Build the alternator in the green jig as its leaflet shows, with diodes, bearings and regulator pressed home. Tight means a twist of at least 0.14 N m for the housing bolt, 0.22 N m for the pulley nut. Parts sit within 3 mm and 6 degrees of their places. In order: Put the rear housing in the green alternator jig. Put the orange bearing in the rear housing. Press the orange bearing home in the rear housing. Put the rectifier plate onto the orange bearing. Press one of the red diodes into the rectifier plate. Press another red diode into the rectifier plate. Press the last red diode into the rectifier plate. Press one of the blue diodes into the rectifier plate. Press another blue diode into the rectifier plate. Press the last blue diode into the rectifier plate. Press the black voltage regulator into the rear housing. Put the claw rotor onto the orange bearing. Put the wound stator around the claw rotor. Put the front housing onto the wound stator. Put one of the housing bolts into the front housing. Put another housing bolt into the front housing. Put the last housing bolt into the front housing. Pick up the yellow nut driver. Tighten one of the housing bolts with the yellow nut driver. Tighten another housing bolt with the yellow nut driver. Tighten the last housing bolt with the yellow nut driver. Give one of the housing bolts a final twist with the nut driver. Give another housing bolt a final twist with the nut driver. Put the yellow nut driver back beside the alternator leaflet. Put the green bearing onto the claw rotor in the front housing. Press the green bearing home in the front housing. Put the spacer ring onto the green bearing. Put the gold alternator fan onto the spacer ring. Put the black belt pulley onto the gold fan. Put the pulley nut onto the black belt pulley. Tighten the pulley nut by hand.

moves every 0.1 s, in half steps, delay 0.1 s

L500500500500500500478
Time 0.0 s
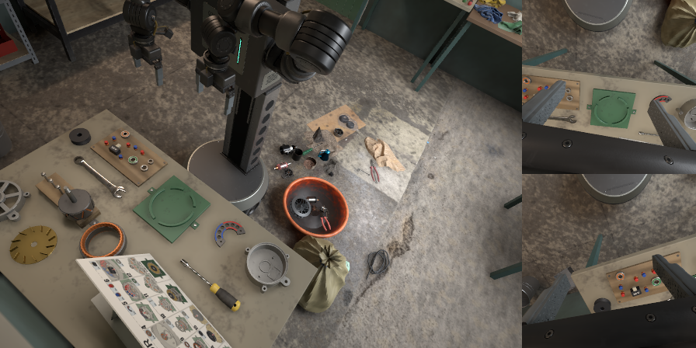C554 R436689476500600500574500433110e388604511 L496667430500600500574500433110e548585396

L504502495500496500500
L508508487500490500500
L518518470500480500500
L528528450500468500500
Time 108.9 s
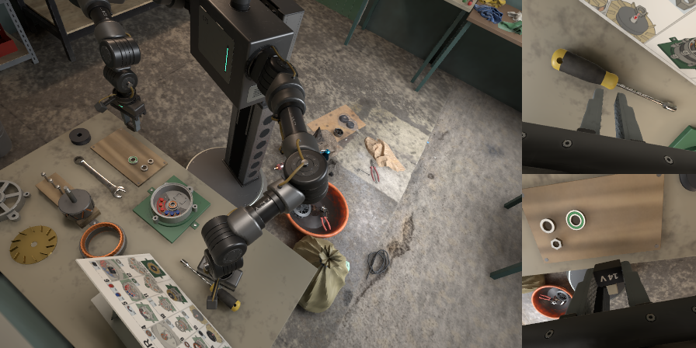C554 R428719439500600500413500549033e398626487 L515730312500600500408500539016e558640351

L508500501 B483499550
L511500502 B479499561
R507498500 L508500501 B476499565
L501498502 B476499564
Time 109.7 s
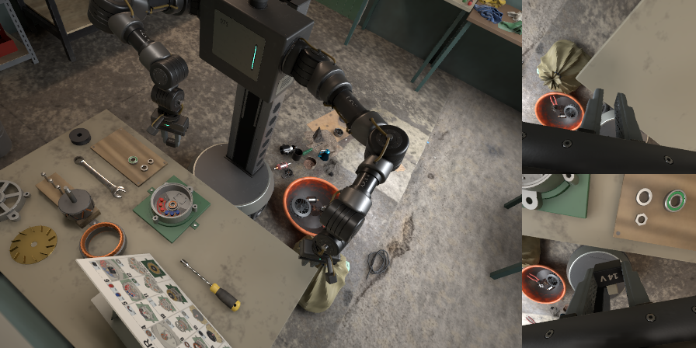C554 R466718426499600500402499520033e423626462 L587730332499600500400499509016e617640383

R492502499 L490500497 B506500508
B519500516
L498502497 B533501530
R502502493 B545501542
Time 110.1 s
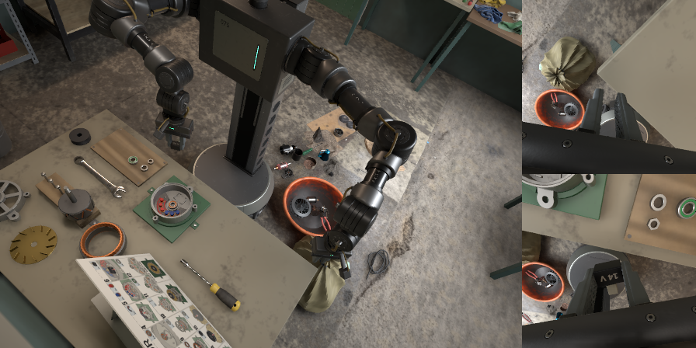C554 R466718420500600499401500516033e421626449 L592729331499600500400499504016e619640381

L505508494 B553502549
B558503555
R500500500 L501500502 B558503556
B555502550
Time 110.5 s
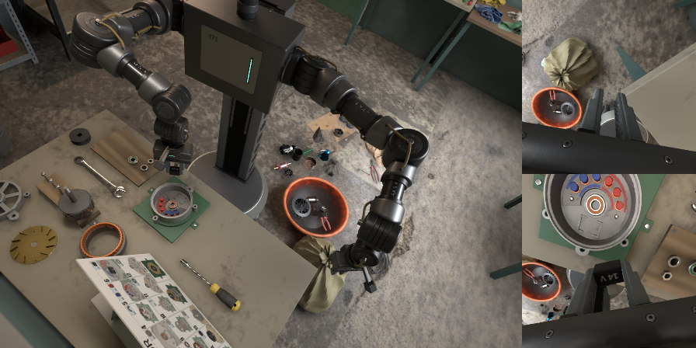C554 R471719389500600500400500500033e422626411 L610730322499600500401500488016e628640377

B548502544
B537501536
L500498503 B524501523
B511500510
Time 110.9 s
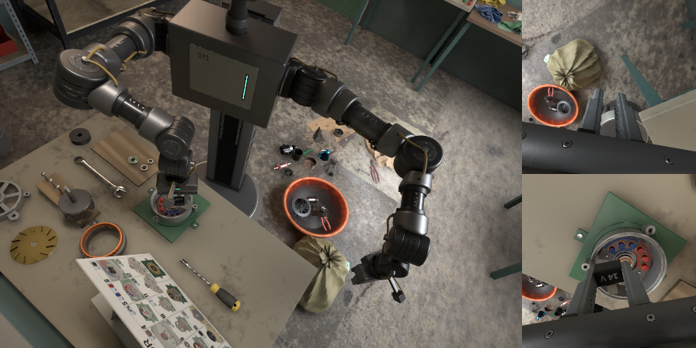C554 R478719366500600501401500488033e425626386 L624731316499600500403499476016e634640374

R496496508 L496494505
hold
L498496501
hold
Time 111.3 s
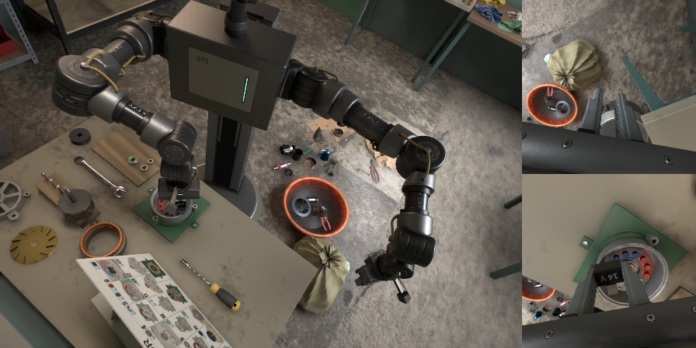C554 R478718366500600500401500487033e425626385 L624729317499600500403499475016e634640373

hold
hold
R500498503
hold
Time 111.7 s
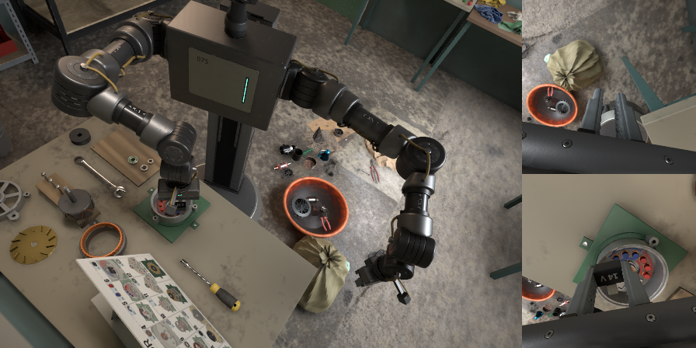C554 R478719365500600500401500487033e425626385 L624730316499600500403499475016e634640373

hold
hold
R500502503500492500500
R499502506500480500500
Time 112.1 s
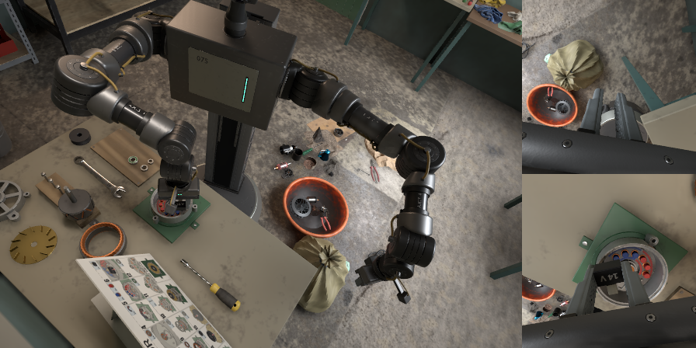C554 R478719365500600500401500485033e425626385 L624730316499600500403499475016e634640373

R498506511500462500500
R497508517500444500500
R497512522500426500500
R497514522500416500500
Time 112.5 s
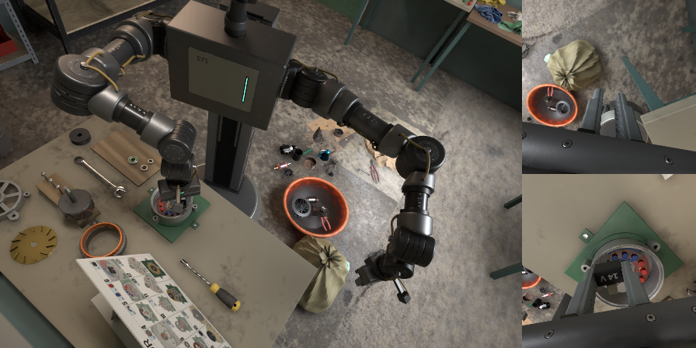C554 R478720368500600500410500456033e425626385 L624730316499600500403499475016e634640373

R496514525500410500500
R496514525500410500500
R496514525500410500500e504488502
R496514525502410499500
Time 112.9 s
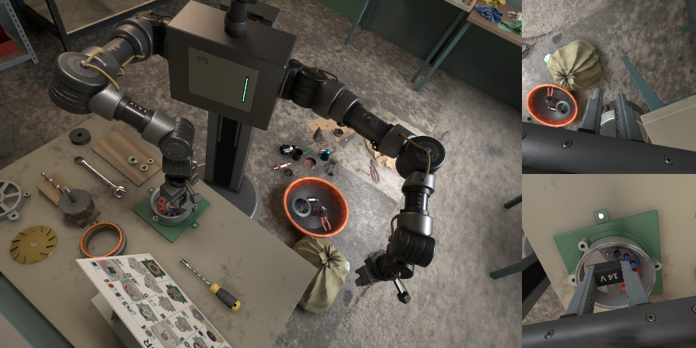C554 R477724373500600500462500408033e425624386 L624730316499600500403499475016e634640373

R496514525502410499500
R496516525500410500500
R497514527500410500500
R497514527500410500500
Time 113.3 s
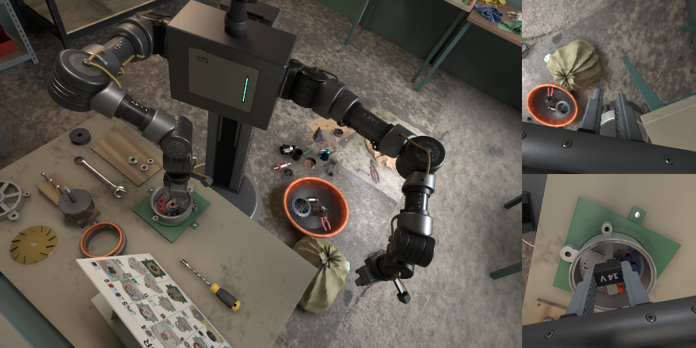C554 R476726378500600500518500402033e426624386 L624730316499600500403499475016e634640373

R498514524500414500500
R498514521500420500500e510494500
R497514517500434500500
R497512512501452502500
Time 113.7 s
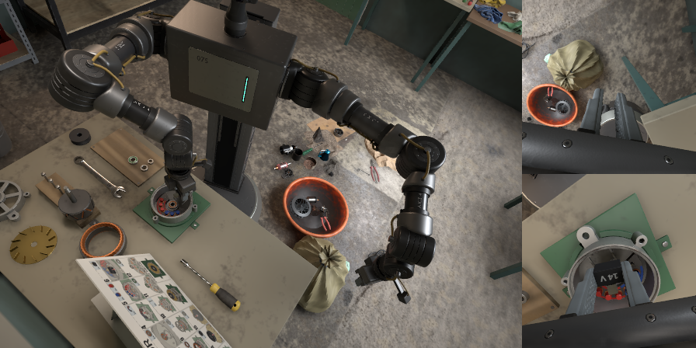C554 R476730383500600500570500429033e427623386 L624730316499600500403499475016e634640373

R499514508500474500500
R500514503500488500500
R498512501
R500508500
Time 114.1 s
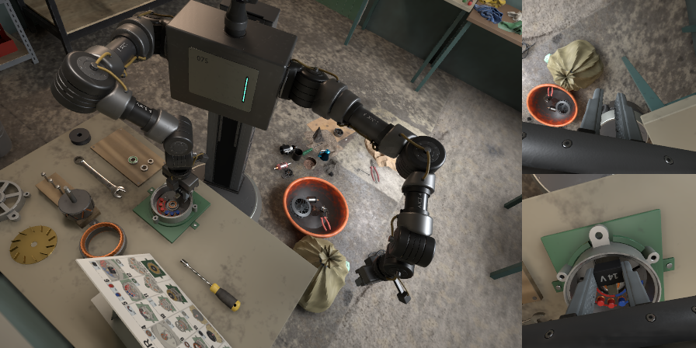C554 R476732384500600500582500442033e428625385 L624730316499600500403499475016e634640373

hold
hold
hold
R498504501
R497508502
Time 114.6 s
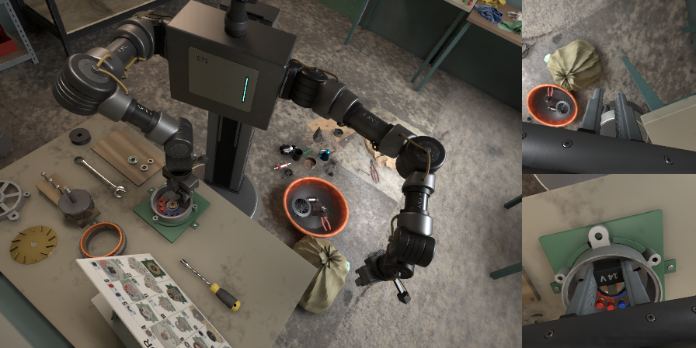C554 R476733384500600500582500442033e428625385 L624730316499600500403499475016e634640373

R494516502
R494520502
R496516501
R498512501
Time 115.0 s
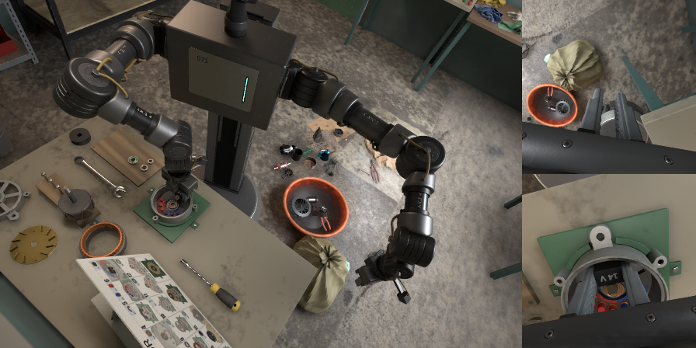C554 R475737384500600500581500442033e427628384 L624730316499600500403499475016e634640373

R498510501498500501500
R500510500
R500508500
R500506500
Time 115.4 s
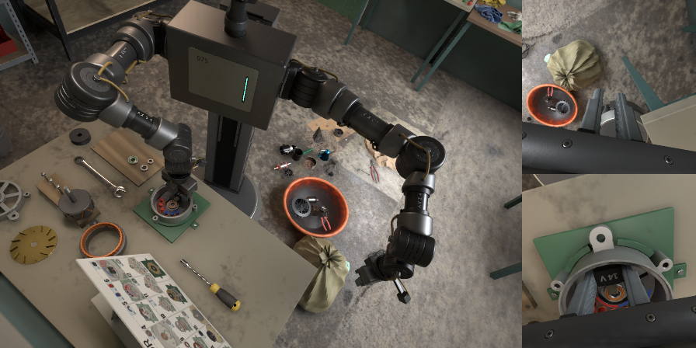C554 R475739384499600499581500442033e428630384 L624730316499600500403499475016e634640373

hold
hold
R498506501
R498508501
R498514501
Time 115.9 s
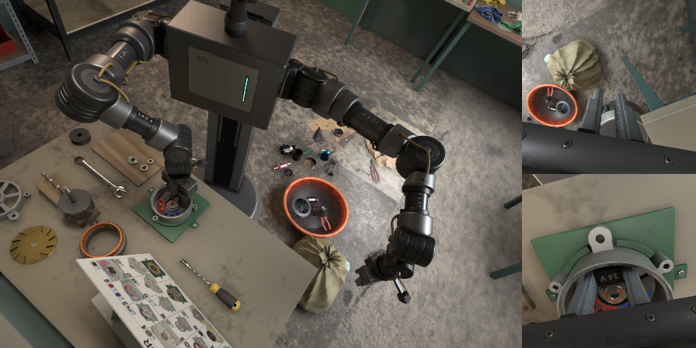C554 R475739384499600499581500442033e428630384 L624730317499600500403499475016e634640373

R498518501
R500522503
hold
R501522502
hold
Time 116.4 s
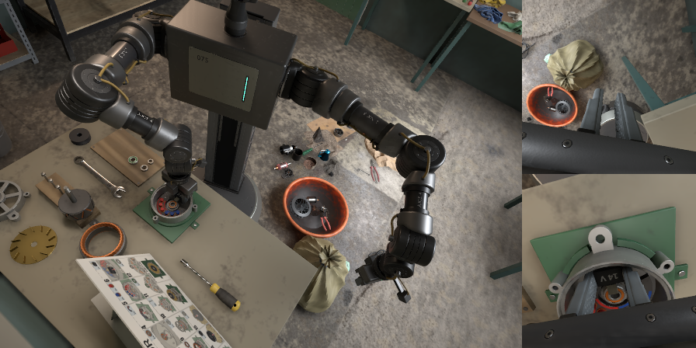C554 R475739384499600499581500442033e428631384 L624730317499600500403499475016e634640373

hold
R500520503
R500518503
R500512503
R500508503
R501504502
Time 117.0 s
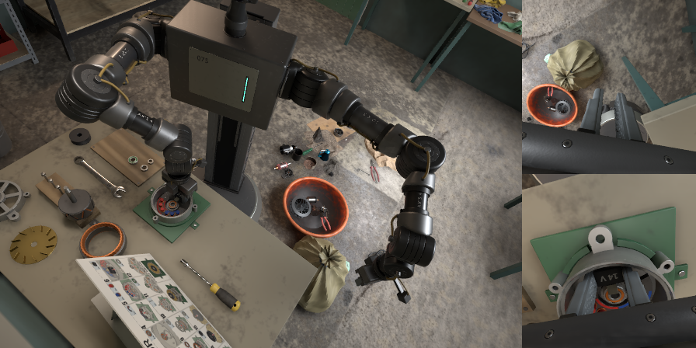C554 R475739384499600499581500442033e428631384 L624730317499600500403499475016e634640373

R501504502500500500510
R501502502500500500506
hold
R500502500
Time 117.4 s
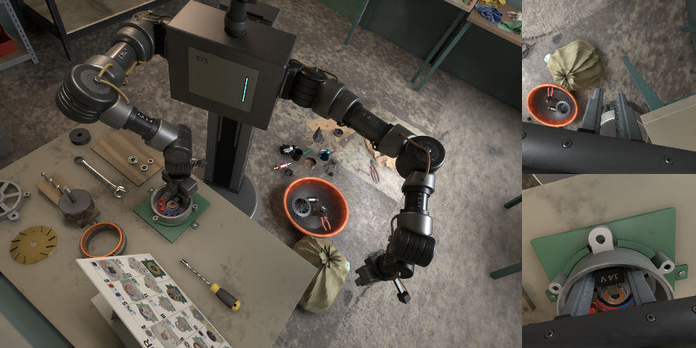C554 R475740384499600499581500442043e428631384 L624730316499600500403499475016e634640373

hold
hold
R500498500
R498488501
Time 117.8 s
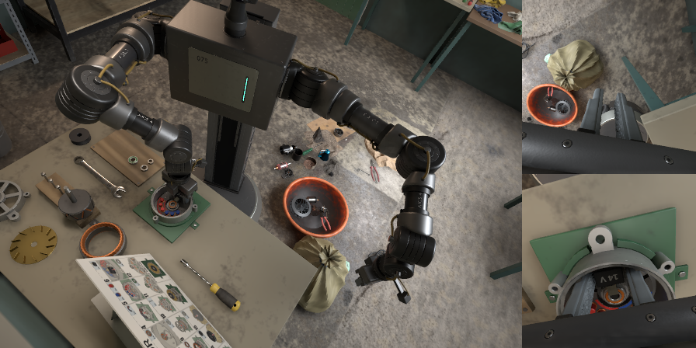C554 R475740384499600499581500442039e428631384 L624730316499600500403499475016e634640373

R498474501
R498450501
R499432498500502500500
R494428499500504500500e485434521
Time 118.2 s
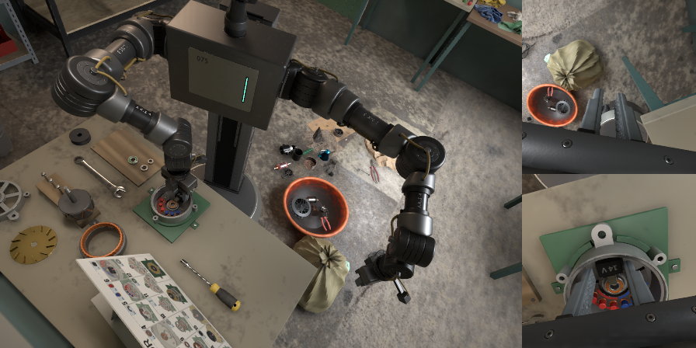C554 R475730384499600499581500442039e427623386 L624730316499600500403499475016e634640373

R486436498502508499488
R464452492502516499500
R439464485500526500500
R416472480500538500500
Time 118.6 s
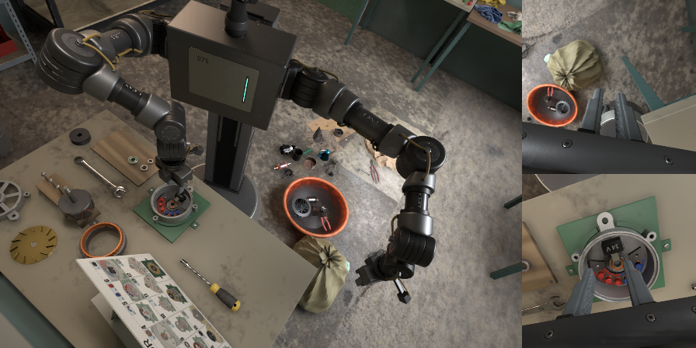C554 R468719383500600499574500433027e418614391 L625730317499600500403499475016e634640373

R402472478500546500500
R393472476500550500500
R391472476500550500500e413482551
R392472475500550500500
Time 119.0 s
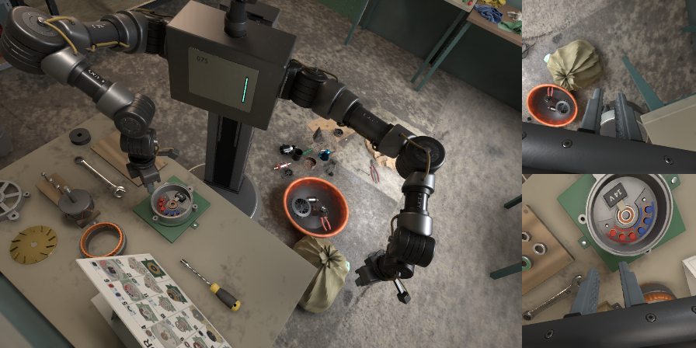C554 R447714378500600499547500412027e400611400 L624730316499600500403499475016e634640373

R391470473500550500500
R391470473500550500500
R392472475500550500500
R392470475500552500500
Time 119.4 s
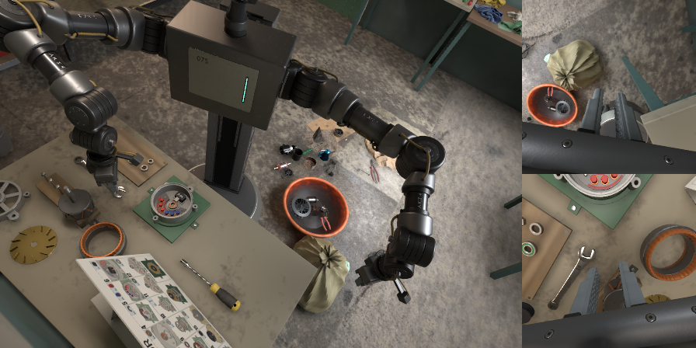C554 R424707372500600500513500401027e385609411 L624730316499600500403499475016e634640373

R395472475501550502500
R403474477501544502500e461514531
R417478479500538500500e469512525
R441484487500528500500e480504520
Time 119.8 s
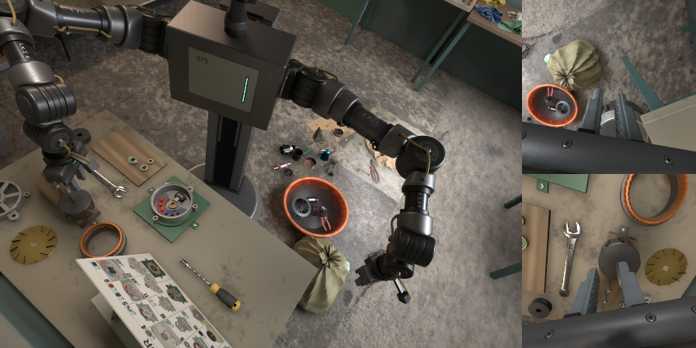C554 R403702367501600500477500403027e377611418 L624730316499600500403499475016e634640373

R462490493500518503500
R482494496
hold
R502500499500500500500
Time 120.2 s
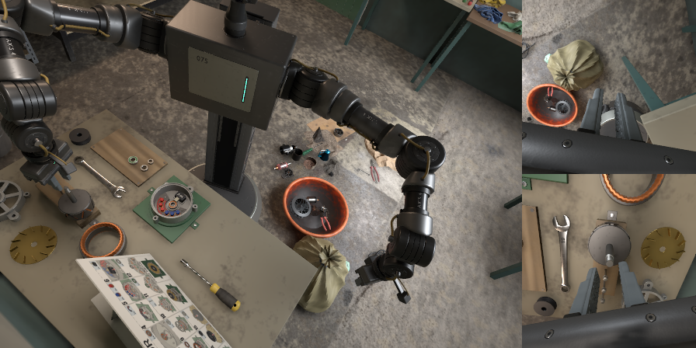C554 R399701366500600500472500404027e376610420 L624730317499600500403499475016e634640373

hold
hold
R500506500
R502512499
R502518499
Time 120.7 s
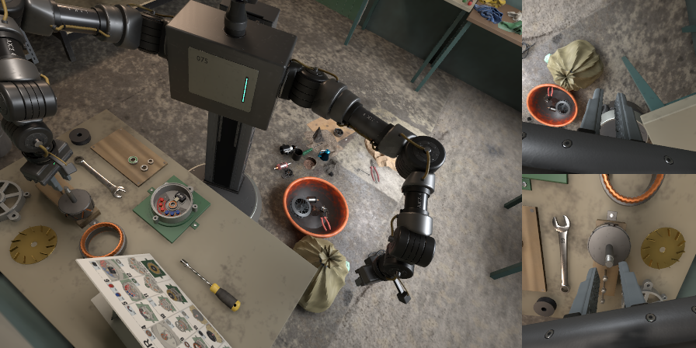C554 R399701366500600500472500404027e376611419 L624730317499600500403499475016e634640373

R500522500
R500530500
R498536501
R500542500
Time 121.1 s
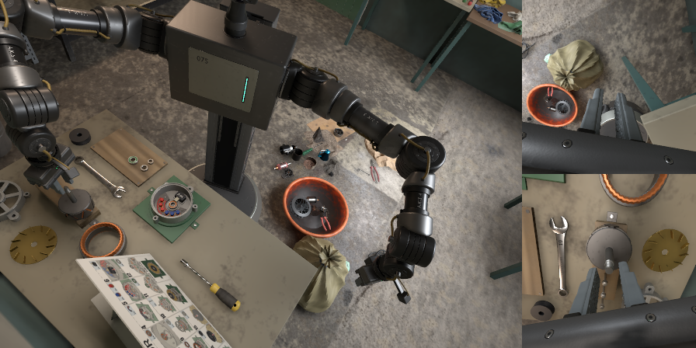C554 R400707366500600500472500404027e375615417 L624730316499600500403499475016e634640373

R500544500
R500542500
R498536501
R500524500
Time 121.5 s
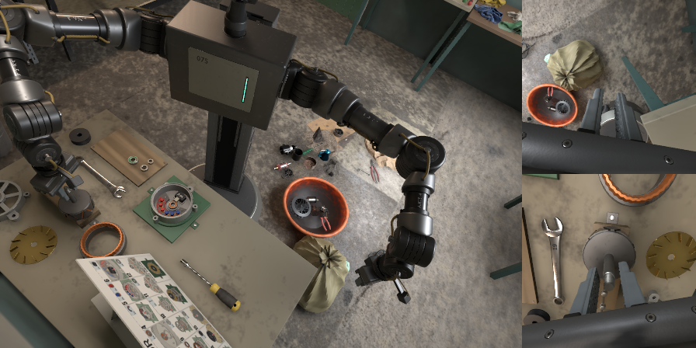C554 R399716366500600500472500404027e374620415 L624730316499600500403499475016e634640373

R500514500
hold
hold
R501500502500500500473
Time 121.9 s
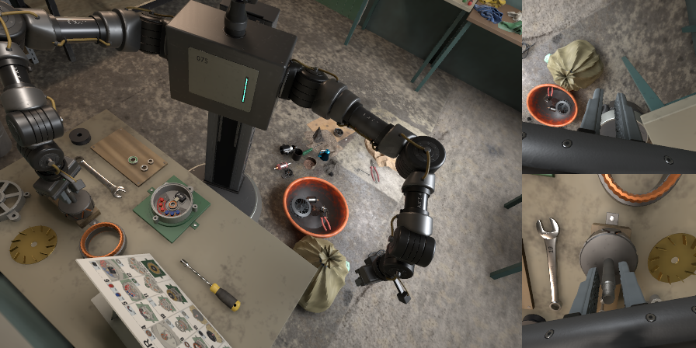C554 R399718366500600500472500404027e374621415 L624730316499600500403499475016e634640373

hold
hold
hold
hold
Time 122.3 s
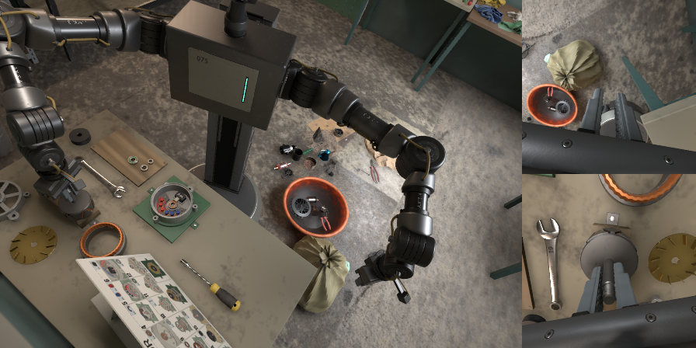C554 R400718366500600500472500404015e374621415 L624730316499600500403499475016e634640373

hold
R498490501
R498474501
R500448500
R506422501
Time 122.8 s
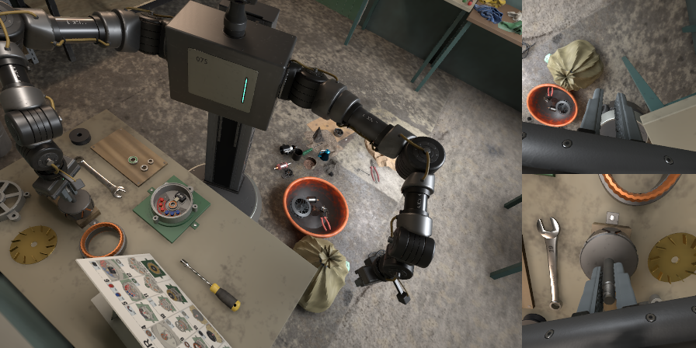C554 R399716366500600501472501404015e374620416 L624730316500600500403500475016e634640373

R517416503498502501500
R534420505497506500500
R556444509497512500500e519468499
R577466510498516501500e527476485
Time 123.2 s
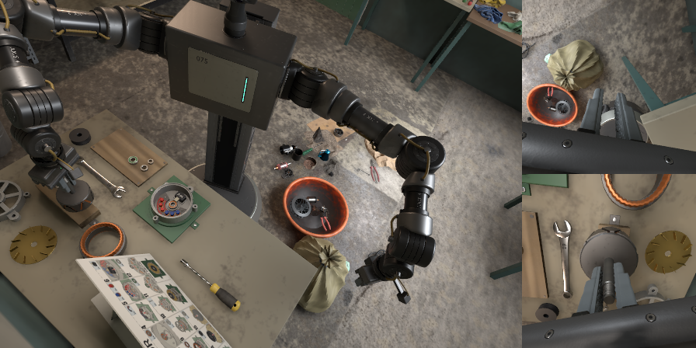C554 R405703367500600500468500405015e377612417 L624730316500600500403500475016e634640373

R599480517500520500500e536486471
R612480517499522498500e544486465
R616478519499524498500e552484462
R614478520500524500500e559484459
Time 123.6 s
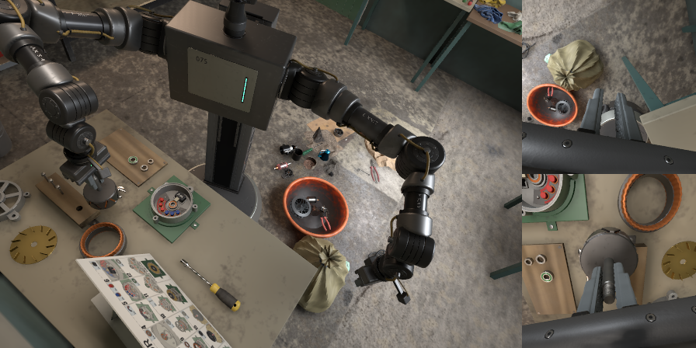C554 R426701370500600500453500412015e385610410 L624730316500600500403500475016e634640373

R614480520500524500500e566484459
R613480519500522500500e569486459
R613480519500522500500e575488460
R611480520499524498500e580486464
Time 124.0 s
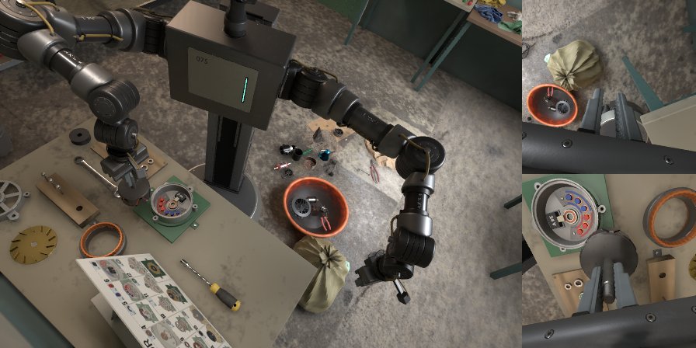C554 R452699374500600500437500422015e399608401 L624730316500600500403500475016e634640373

R603482519499522498500e575488470
R586484516500518500500e567490476
R560496511500512500500e550500481
R535508507500508500500e534508485
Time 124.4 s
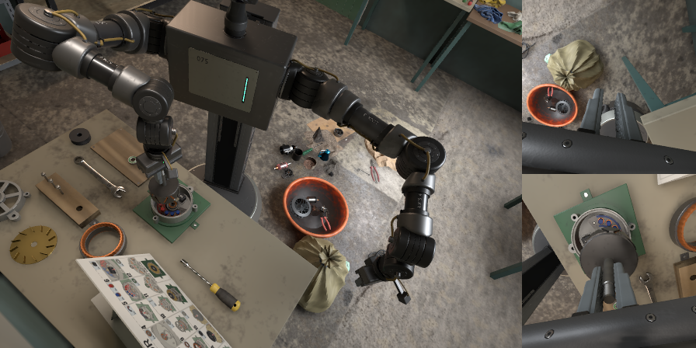C554 R468699376500600500429500429015e413608395 L624730316499600500403499475016e634640373

R515518504e516514488
R505522504e507516490
R500516503e502512493
R500506503e503506498
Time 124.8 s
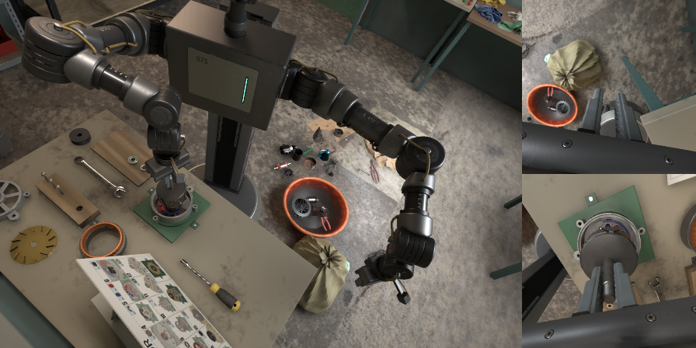C554 R469706377500600501428500431015e415612392 L624730316499600500403499475016e634640373

R500500503e500502500
R500496503e501500502
Re501496502
Re501494502
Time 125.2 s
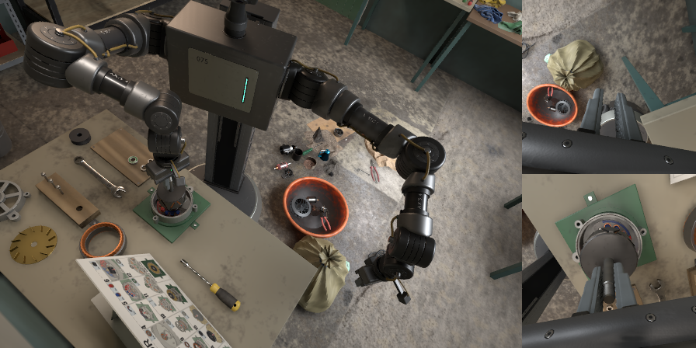C554 R469707377500600501428500431015e415614392 L624730316499600500403499475016e634640373

Re500492503
R501488502e500492503
Re500492503
hold
hold
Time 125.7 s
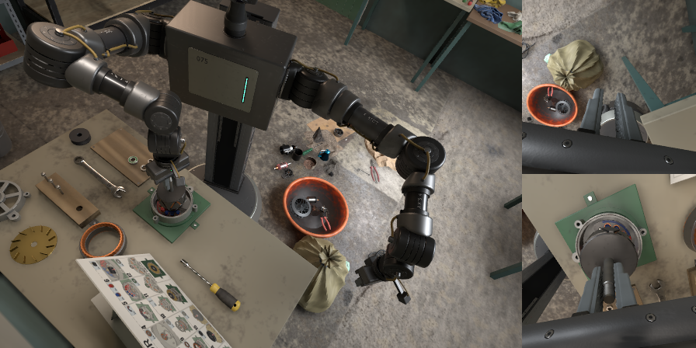C554 R469707376500600501428500431015e415614392 L624730316499600500403499475016e634640373

R500492503
R501498504
R501504504497502500500e502504499
R502508503e503506498
R501504502e503506498
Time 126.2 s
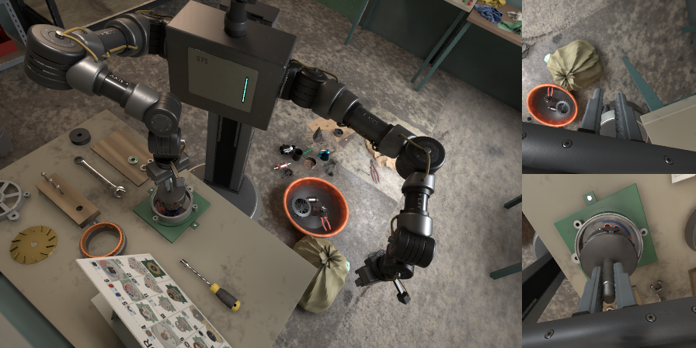C554 R469710377500600499427500431015e415616391 L624730316499600500403499475016e634640373

R500500503e504502499
R500498503e503500500
R501502504e506506498
R501506504e503508498
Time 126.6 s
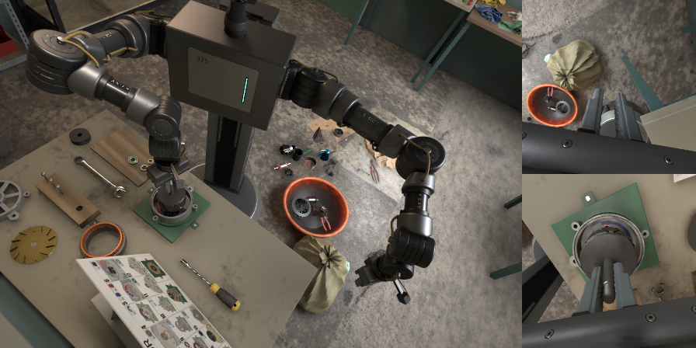C554 R469712377500600499427499431015e416617390 L624730316499600500403499475016e634640373

R500512503e505512496
R500514503e500512497
R500516500e502514496
Re502514496
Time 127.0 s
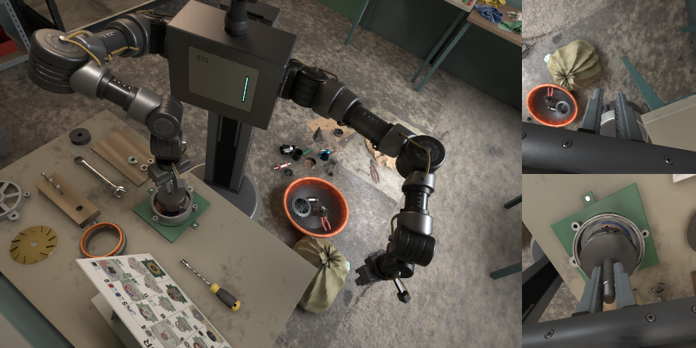C554 R470712377499600498427498431015e416617390 L624730317499600500403499475016e634640373

hold
hold
R498514501
R498508501
R498500501
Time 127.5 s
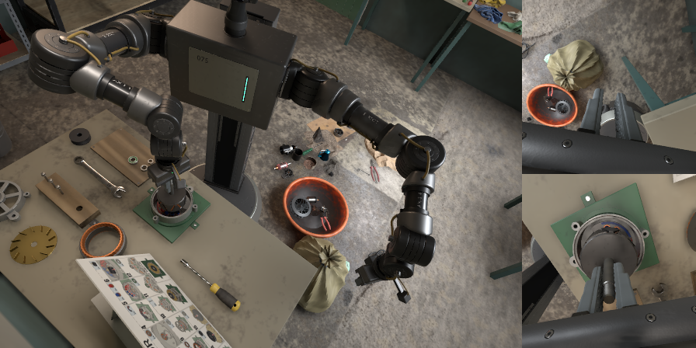C554 R470712377500600499427499431015e416617390 L624730317499600500403499475016e634640373

R500490503
R500482503e504488505
R501472504e505482506
R501468502e503480508
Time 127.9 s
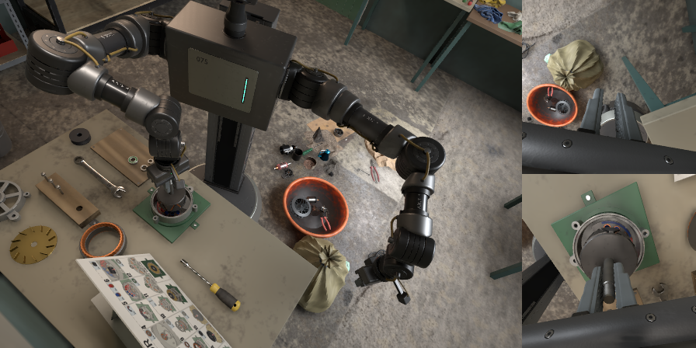C554 R469711377500600500427500431015e415616391 L624730316499600500403500475016e634640373

R501474502e502484506
Re502490503
hold
R501488502500500500500
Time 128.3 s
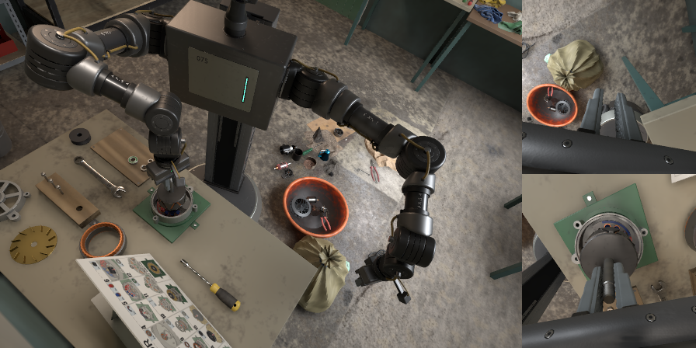C554 R469709377500600500427500431015e415615391 L624730316499600500403499475016e634640373

hold
hold
hold
hold
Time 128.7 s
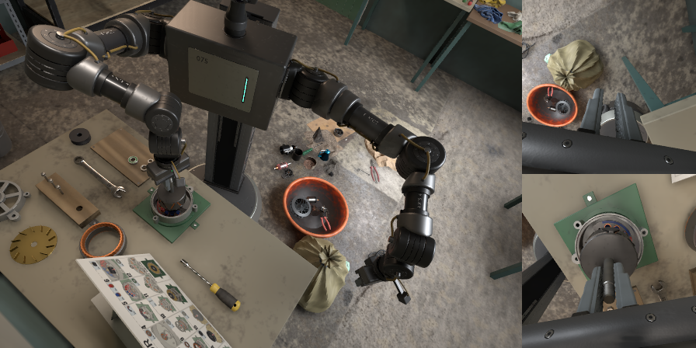C554 R469709377500600500427500431015e415615391 L624730316499600500403499475016e634640373

R500488503
hold
R501486504
Re502492503
Re502494503
Re504494502
Re502494503
Re502494503
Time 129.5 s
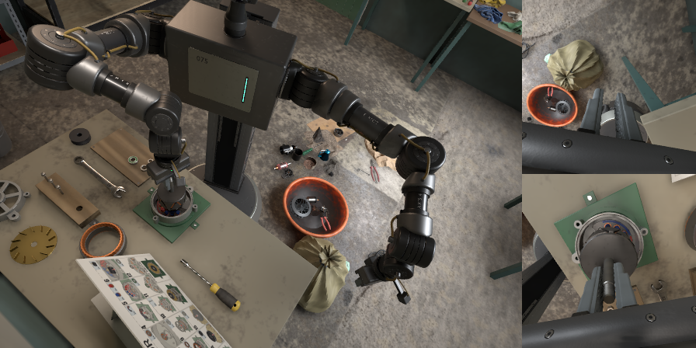C554 R470709377500600500427500431015e415615391 L624730316499600500403499475016e634640373

R500492503e504498502
R501496502e503500500
R500500500e504502499
R500502500e504502499
R498502501e504504499
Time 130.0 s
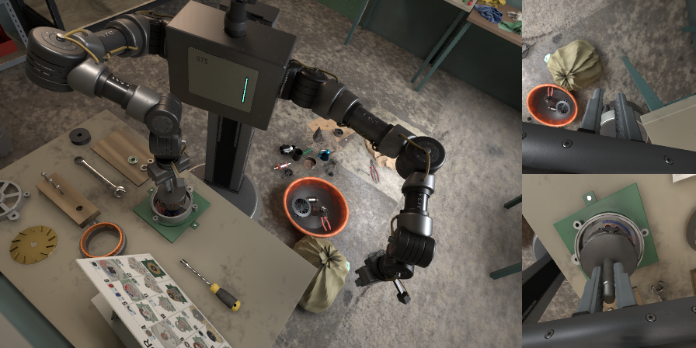C554 R469711377500600500427500431015e416616391 L624730316499600500403499475016e634640373

R500502503e504502499
R500502503e504502499
R501504502e503506498
R501504502e503506498
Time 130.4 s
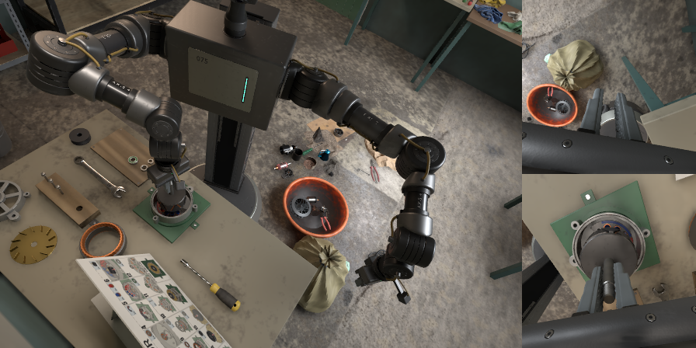C554 R469714377500600500427500431015e416619390 L624730316499600500403499475016e634640373

R501498502e504504499
R501492502e501500502
Re500496503
Re501496502
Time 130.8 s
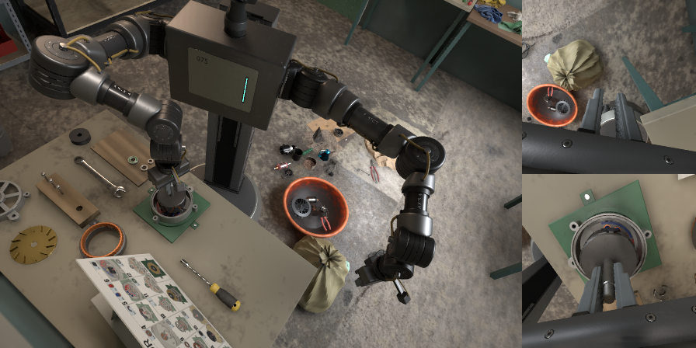C554 R470715377499600500427499431015e416619389 L624730316499600500403499475016e634640373

Re501496502
Re501496502
Re503496500
Re503496500
R500504500499500498512e503496500
Re503496500
